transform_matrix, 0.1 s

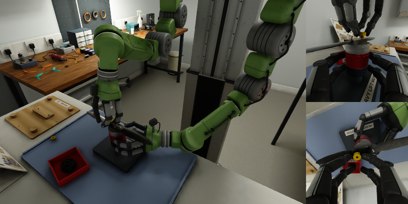R 485 -177 164, 19 -5 -98, 25 97 0, 22, tips 18 -19 147, 18 19 147, -18 15 146, -18 -16 145. L 466 -146 85, 51 -86 0, -86 -51 0, 49, tips 18 32 146, 18 -33 146, -18 -34 146, -18 33 146. Base. Camera 784 212 549, -69 -46 -56, -56 83 0
right matrix: -0.950 0.250 0.188 0.485 0.246 0.968 -0.046 -0.177 -0.194 0.002 -0.981 0.164; gripper: 0.022; thumb: 0.018 -0.019 0.147; index: 0.018 0.019 0.147; middle: -0.018 0.015 0.146; ring: -0.018 -0.016 0.145
left matrix: 0.004 -0.858 0.513 0.466 -0.001 -0.513 -0.858 -0.146 1.000 0.003 -0.003 0.085; gripper: 0.049; thumb: 0.018 0.032 0.146; index: 0.018 -0.033 0.146; middle: -0.018 -0.034 0.146; ring: -0.018 0.033 0.146
base: 0.000 0.000 0.000

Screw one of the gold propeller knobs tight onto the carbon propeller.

right matrix: -0.952 -0.242 0.186 0.485 -0.237 0.970 0.049 -0.169 -0.193 0.003 -0.981 0.163; thumb: 0.018 -0.020 0.147; middle: -0.018 0.018 0.146; ring: -0.018 -0.019 0.146
left matrix: 0.004 -0.858 0.513 0.466 0.000 -0.513 -0.858 -0.146 1.000 0.003 -0.002 0.085; gripper: 0.034; thumb: 0.018 -0.001 0.133; index: 0.018 0.014 0.124; middle: -0.018 0.014 0.124; ring: -0.018 -0.014 0.125
